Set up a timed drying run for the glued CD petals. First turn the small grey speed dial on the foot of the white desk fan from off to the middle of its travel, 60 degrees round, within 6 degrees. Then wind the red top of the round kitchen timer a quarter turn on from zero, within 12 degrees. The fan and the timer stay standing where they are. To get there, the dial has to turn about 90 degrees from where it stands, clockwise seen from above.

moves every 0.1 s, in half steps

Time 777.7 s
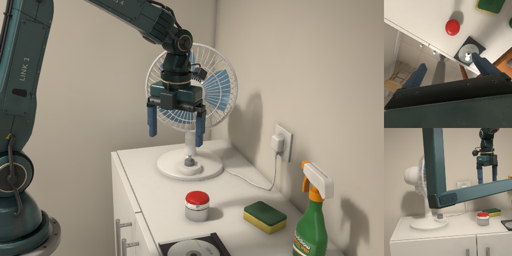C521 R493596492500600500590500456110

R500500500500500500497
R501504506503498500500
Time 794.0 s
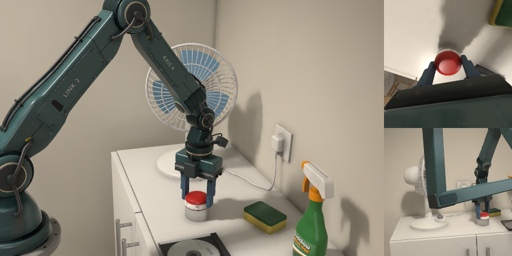C521 R507642502500600500586500448061

hold
hold
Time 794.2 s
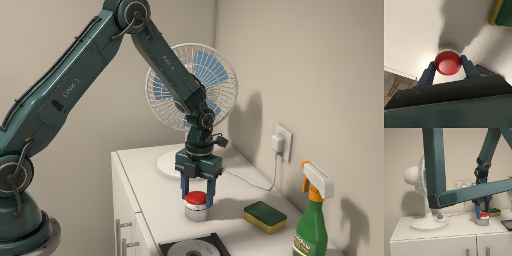C521 R507642502500600500586500448061

hold
R500504500
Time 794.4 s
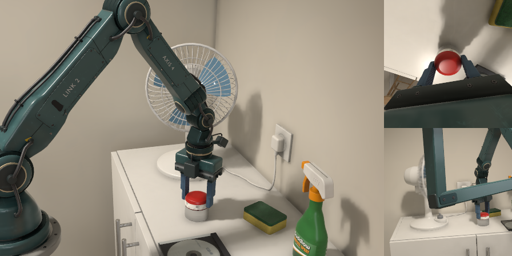C521 R507642502500600500586500448061

R500508500500502500500
R500508500500516500500
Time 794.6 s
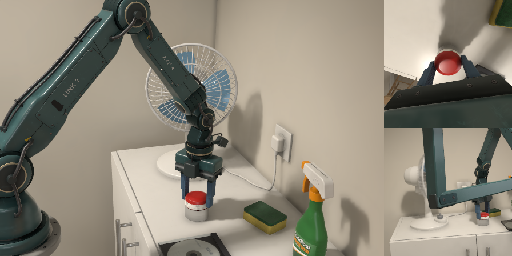C521 R507642502500600500585500448061

R500508500500536500500
R500508500500562500500
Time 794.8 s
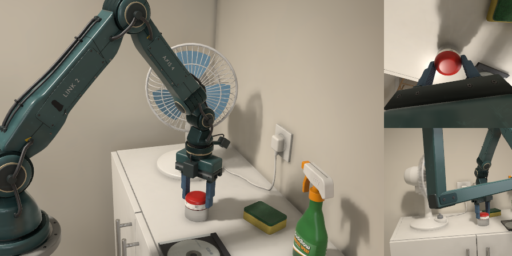C521 R507642502500600500579500438061

R500508500500584500500
R500508500500596500500
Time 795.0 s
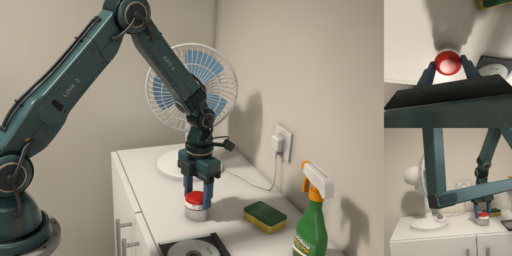C521 R507642502500600500558500419061

R500508500500600500500
R500508500500600500500
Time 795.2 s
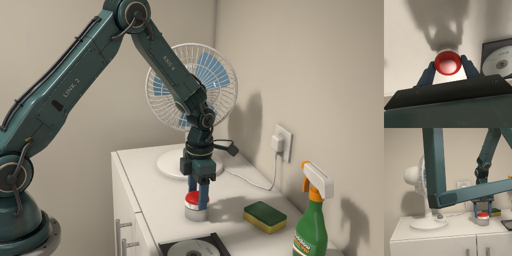C521 R507642502500600500527500404061

R500508500498600499500
R500508500498592499500
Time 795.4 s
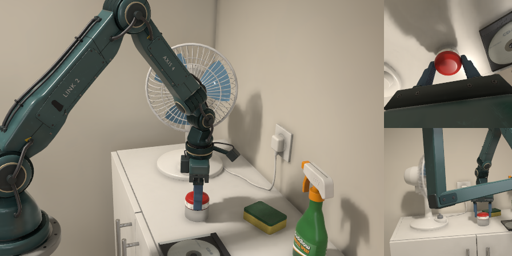C521 R507642502499600500500500400061

R500508500500584500500
R500508500500560500500
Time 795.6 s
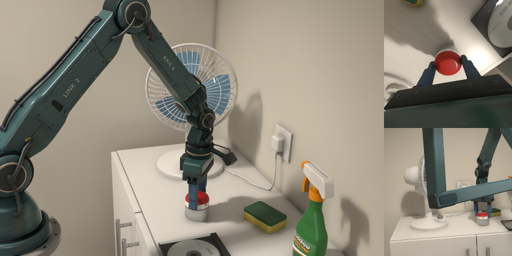C521 R507642502499600500462500408061

R500508500498538499500
R500508500498520499500
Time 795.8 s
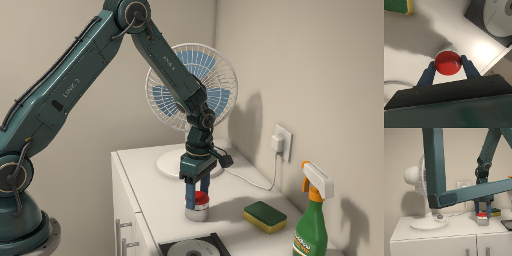C521 R507642502500600500449500414061

hold
hold
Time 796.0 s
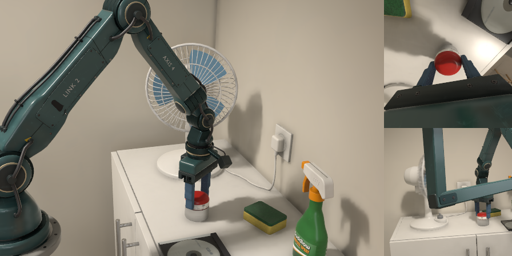C521 R507642502500600500446500416061

hold
hold
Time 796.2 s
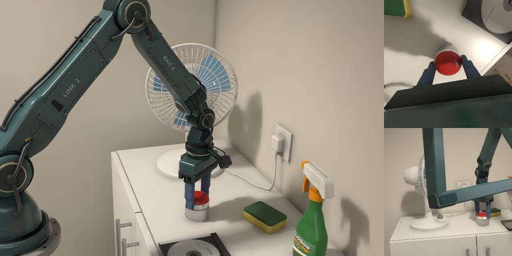C521 R507642502500600500446500416061

hold
hold
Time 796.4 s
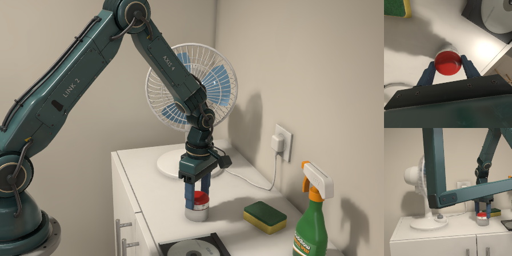C521 R507642502500600500446500416061

R500506500
R500502500500500500525
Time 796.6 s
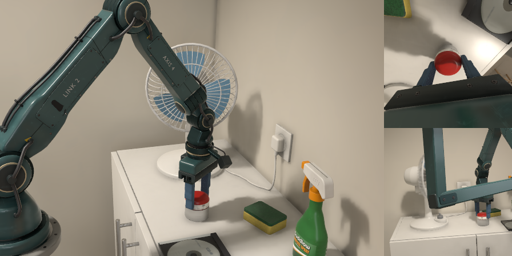C521 R507642502500600500446500416061

hold
hold
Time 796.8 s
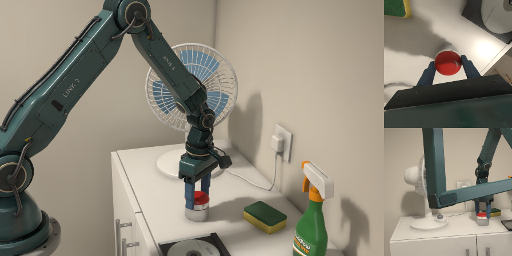C521 R507642502500600501446500416061

hold
hold
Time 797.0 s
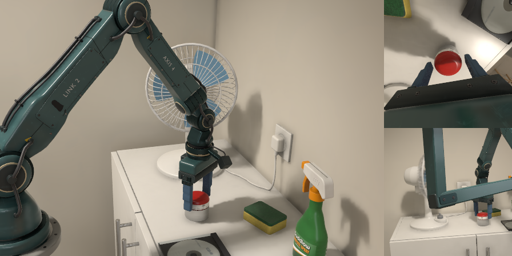C521 R507642502500600500446500416077

hold
R500498500
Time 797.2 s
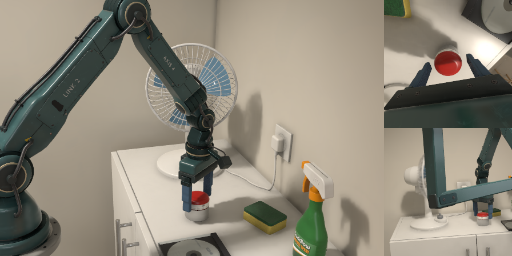C521 R507643502500600500446500416086

R500488500
R500476500
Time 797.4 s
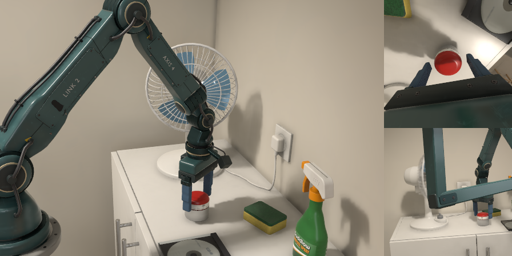C521 R507642502500600500446500416086

R500454500
R500436500
